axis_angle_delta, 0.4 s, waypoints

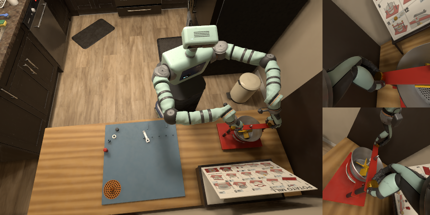R 563 17 209, 0 0 -100, 71 70 0, 19, tips 15 23 104, 18 55 106, 3 55 105. L 650 224 209, 0 0 -100, -98 -22 0, 20, tips 13 -23 104, 18 -56 105, 3 -55 105. Base. Camera 665 -517 1207, -38 19 -90, 46 89 -1

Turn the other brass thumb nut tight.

right position: 0.1 -0.1 0.0; rotation: 0.00 0.01 -1.00 21.0; gripper: 0.5; thumb: 0.0 1.2 -0.3; index: -0.1 -0.9 -0.3; middle: 0.1 -0.3 -0.1
left position: 0.1 0.0 0.0; rotation: 0.00 0.01 -1.00 16.1; gripper: 0.5; thumb: 0.0 -1.4 -0.4; index: 0.0 1.1 -0.3; middle: 0.1 0.4 -0.1
base: 0.0 0.0 0.0
